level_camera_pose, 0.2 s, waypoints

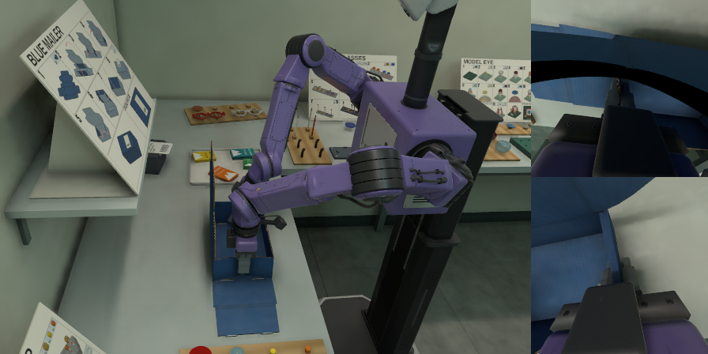R -36 816 1027, -42 91 0, -12 -5 99, 16. L 3 806 810, 0 100 0, -10 0 99, 7. Base. Camera 1661, 4 54 84, 100 -8 0
R491704507458591500488495599016 L501702452500600500490500599007 B500500500

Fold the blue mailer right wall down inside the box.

R491707507457590501489494599013 L501703452500600500490500599000
